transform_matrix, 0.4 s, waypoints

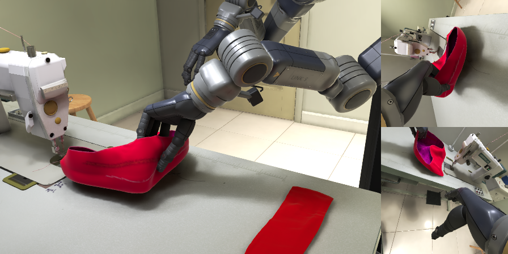R 390 -258 878, 0 0 -100, 100 0 0, 96, tips 15 -12 123, 21 106 124, 4 106 125, -13 107 122, -28 104 102. L 683 8 841, 52 11 -85, -23 97 -1, 0, tips 16 -40 125, 22 -51 126, 5 -48 125, -12 -47 122, -28 -49 109. Camera 917 536 1151, -46 -80 -39, -86 52 -5
right matrix: 0.000 1.000 -0.003 0.390 1.000 0.000 0.003 -0.258 0.003 -0.003 -1.000 0.878; gripper: 0.096; thumb: 0.015 -0.012 0.123; index: 0.021 0.106 0.124; middle: 0.004 0.106 0.125; ring: -0.013 0.107 0.122; little: -0.028 0.104 0.102
left matrix: -0.826 -0.228 0.515 0.683 -0.199 0.974 0.112 0.008 -0.527 -0.010 -0.850 0.841; gripper: 0.000; thumb: 0.016 -0.040 0.125; index: 0.022 -0.051 0.126; middle: 0.005 -0.048 0.125; ring: -0.012 -0.047 0.122; little: -0.028 -0.049 0.109

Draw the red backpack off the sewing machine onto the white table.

right matrix: 0.001 1.000 -0.001 0.389 1.000 -0.001 0.001 -0.258 0.001 -0.001 -1.000 0.877
left matrix: -0.827 -0.240 0.508 0.657 -0.209 0.971 0.118 0.070 -0.521 -0.009 -0.853 0.828; thumb: 0.022 -0.084 0.099; index: 0.018 -0.026 0.113; middle: 0.005 -0.036 0.118
